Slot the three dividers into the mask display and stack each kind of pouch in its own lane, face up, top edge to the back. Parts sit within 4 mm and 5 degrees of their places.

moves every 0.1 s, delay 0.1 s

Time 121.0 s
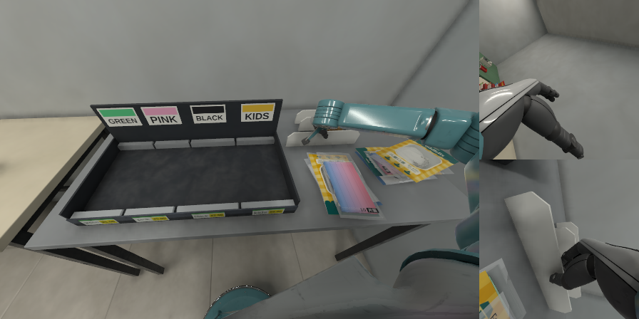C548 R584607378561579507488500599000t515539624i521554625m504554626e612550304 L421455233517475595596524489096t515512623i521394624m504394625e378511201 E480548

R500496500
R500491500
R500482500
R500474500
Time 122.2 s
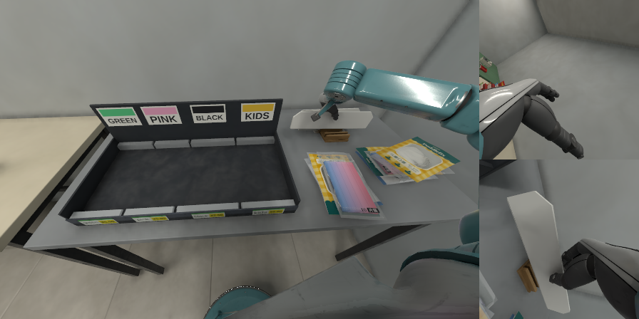C548 R584585378561579507488500599000t515539625i522554625m504554626e614543303 L421455232517475595596524489096t515512623i521394624m504394625e378510201 E480548

R493498496500498500500
R484495491501496500500
R470491484501493500500
R458489478500490500500
R449490474500487499500
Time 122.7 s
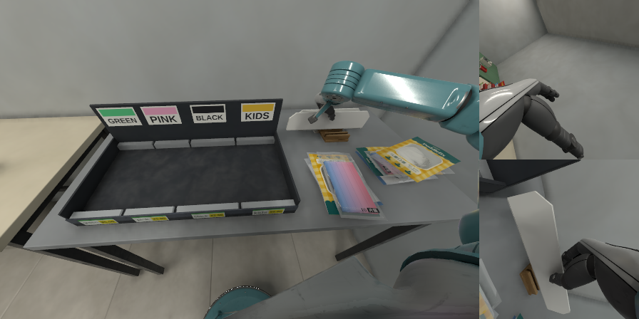C548 R574582373560579513480499598000t515539625i522554625m504554626e612543305 L421455233517475595596524489096t515512623i521394624m504394625e378510201 E480548

R445493473500486499500e483496516
R443496473500486500500e478495519
R442498474500486500500e475495521
R442501476500485500500
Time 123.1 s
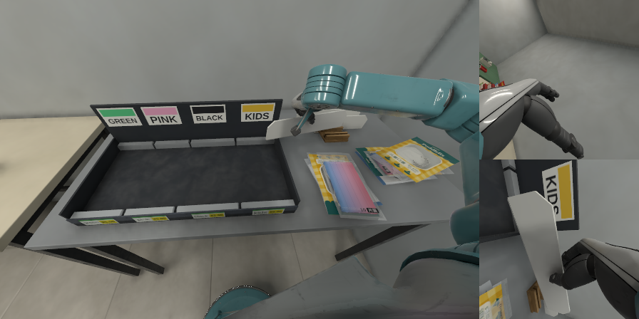C548 R550580361557578526460499592000t515539625i522554625m504554626e603542313 L421455233517475595596524489096t515512623i521394624m504394625e378511201 E480548

R441501478500485500500t501519492m501491495
R441501480500485500500
R441500480501485500500e457498520
R440499481501485500500e456496518
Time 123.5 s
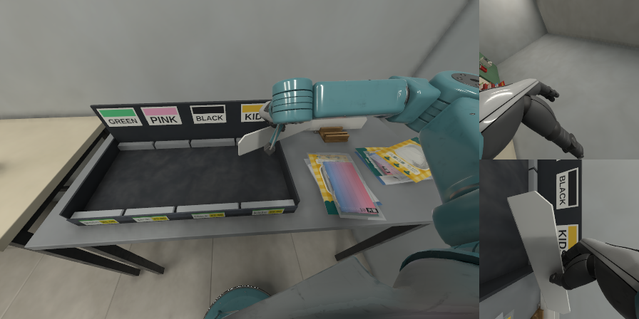C548 R525581352550578538440499580000t515539624i522554625m505553625e586542322 L421456233517475595596524489096t515512623i521394624m504394625e378511201 E480548

R440499482501484500500e454497514
R441500482500484500500e456499511
R441500482500483501500e456500507
R441500482501483501500e456500504
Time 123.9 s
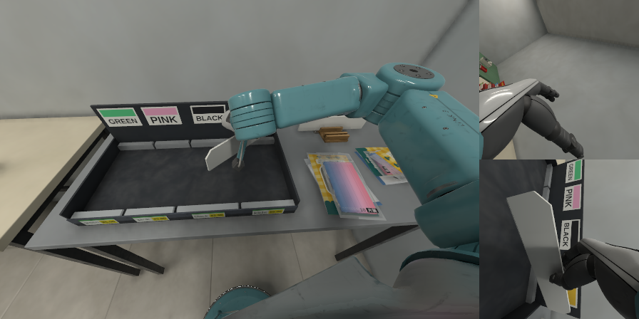C548 R498580344539577550423498564000t515539624i522554625m505553625e566541327 L421455233517475595596524489096t515512623i521394624m504394625e378511201 E480548

R441500482501483501500e458500502
R441501483501482500500e459500499
R441501484501482500500e461500497
R441500485500482501500e464501495
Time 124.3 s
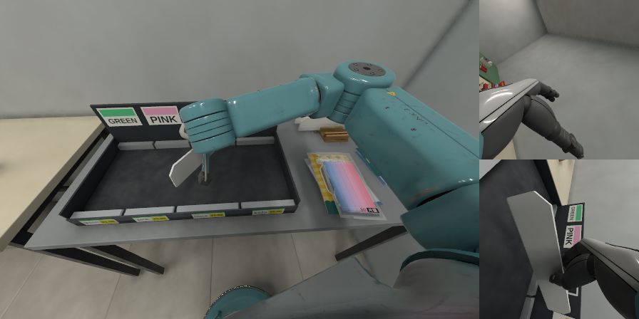C548 R472580337525577559409497542000t515539624i522554625m505553625e547541326 L421455233517475595596524489096t515512623i521394624m504394625e378511201 E480548

R441499486500481501500e465502493
R440499487501481501500e468501492
R440499488501481501500e467502490
R441500491501480501500e469503489
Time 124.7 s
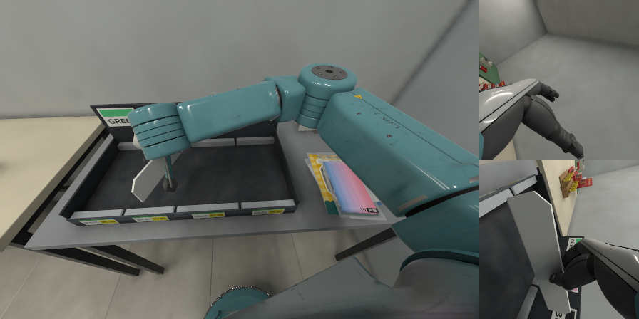C548 R445580330508576564401497516000t515539624i522554625m505553625e531541322 L421455233517475595596524489096t515512623i521394624m504394625e378511201 E480548

R444501493501481501500e472504488
R454507497501484501500e475507488
R466515501500489501500e484511491
R482523506500493501500e491515495
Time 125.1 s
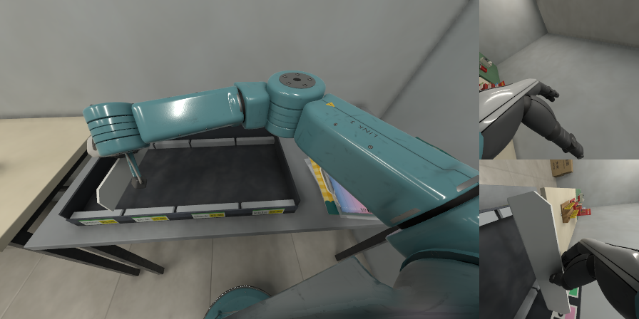C548 R425582327493576565400497493000t515539624i522554625m505553625e522543318 L421455233517475595596524489096t515512623i521394624m504394625e378511201 E480548

R493527508e499516499
R499522507
R500515505
R500507503
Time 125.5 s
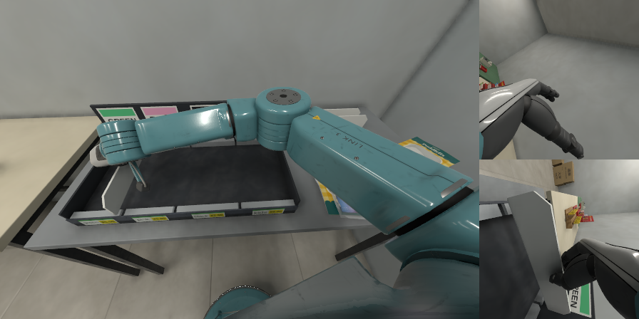C548 R419591329488575565401496487000t515539624i522554625m505553625e519548316 L421455233517475595596524489096t515512623i521394624m504394625e378511201 E480548

R501502501
R501500500
hold
hold
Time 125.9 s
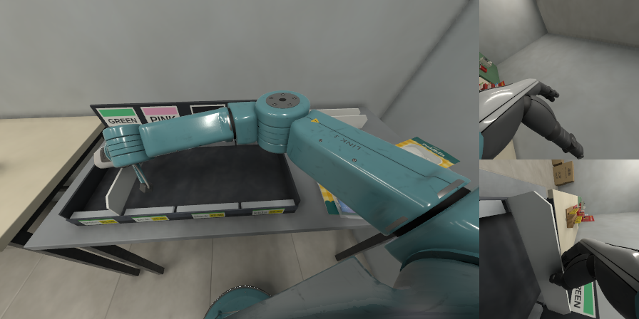C548 R419593330488575565401496487000t515539624i522554625m505553625e519550316 L421455233517475595596524489096t515512623i521394624m504394625e378511201 E480548

R500500501
R500501502499499499500
R500503503498499498500
R501504503499499498500
R500504502e500508499
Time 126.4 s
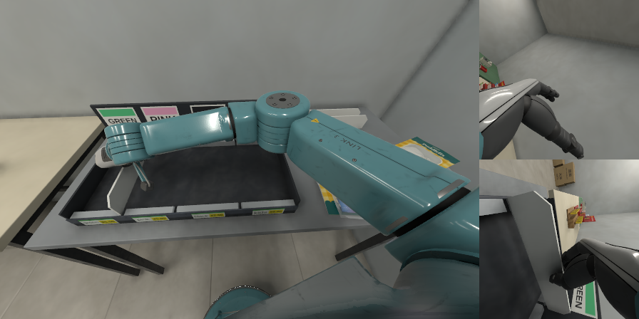C548 R419594331489577563401497486000t515539624i522554625m505553625e519550316 L421455233517475595596524489096t515512623i521394624m504394625e378511201 E480548

R500505501e501512499
R500506500e500510499
R500506500
R500505500
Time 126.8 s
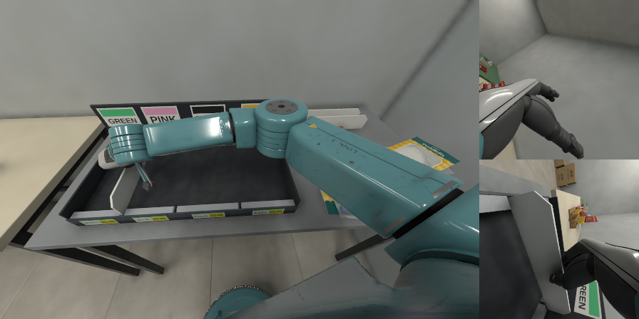C548 R419597331489577563401498485000t515539624i522554625m505553625e520554316 L421455233517475595596524489096t515512623i521394624m504394625e378511201 E480548

R500505500
R500506500
R500506500t500519493m500490495
R500505500
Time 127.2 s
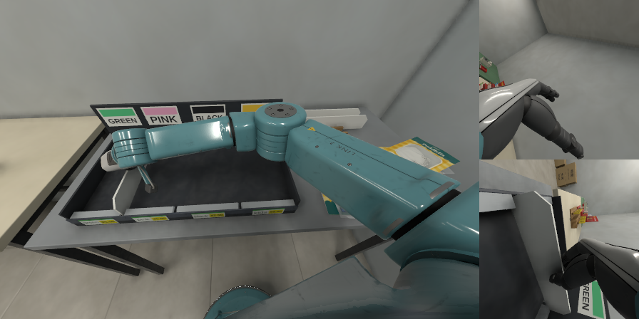C548 R419599331489577563401498485000t515539624i522554625m505553625e519555316 L421455233517475595596524489096t515512623i521394624m504394625e378511201 E480548

R500505499
R500505500
R500505500
R500504500
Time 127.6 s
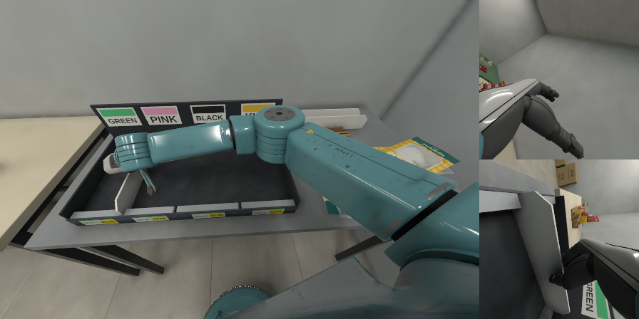C548 R419602332489577563401498485000t515539625i522553625m504553625e519557315 L421455233517475595596524489096t515512623i521394624m504394625e378511201 E480548

R501503499499500499500
hold
hold
hold
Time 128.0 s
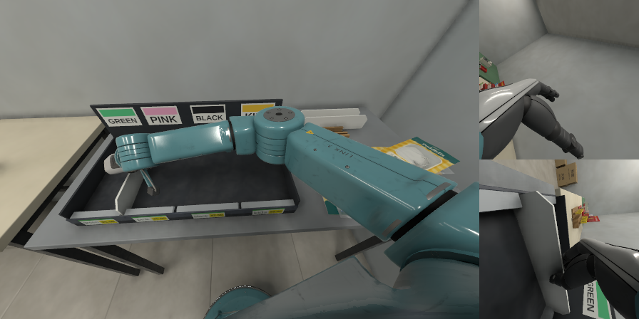C548 R419602332489577563401498485000t515538625i521554625m504553625e519557315 L421455233517475595596524489096t515512623i521394624m504394625e378511201 E480548

R500502500t501510497i499494498m500495498
Rt499500500i500499500m500499500
R500501500t500499500i500501500m500501500
R501501500500500500500t500499500i500502500m500502500
Rt500499500i500502500m500502500
R500500500t500498500i500503500m500503500
R500496500t500492499i500508499m500509499
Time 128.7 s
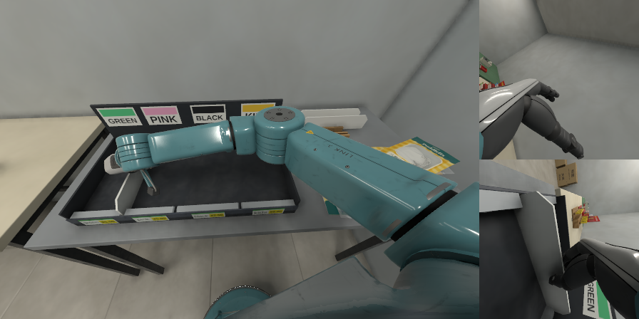C548 R419602331489577563401498485004t514536625i521556626m504555626e519557315 L421455233517475595596524489096t515512623i521394624m504394625e378511201 E480548

R500491500t501488499i500513499m500512499
R500482499i500511500m500512500
R500473498
R500464497
